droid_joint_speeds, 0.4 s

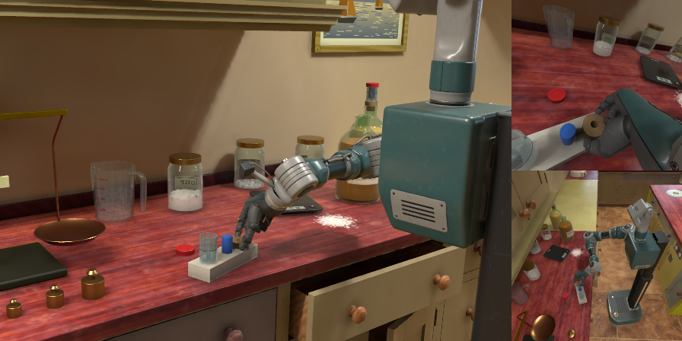R joints 69 20 -90 117 25 -99 133, 488 76 967, 23 35 -91, 84 -54 0, 29, tips 15 16 124, 15 77 126, 6 44 75, -10 40 66, -22 39 60. Torso joints 751. Base. Camera -440 976 1452, 68 -69 -24, -71 -71 3

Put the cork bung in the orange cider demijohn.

[0.01, 0.00, 0.02, 0.01, 0.02, -0.01, -0.01, 0.89, 0.000, 0.008, 0.000, -0.001, -0.016, 0.000, 0.000, 0.000, 0.000, 0.000, 0.000, 0.000, 0.000, 0.000, 0.000, 0.000, 0.000, 0.000, 0.000]
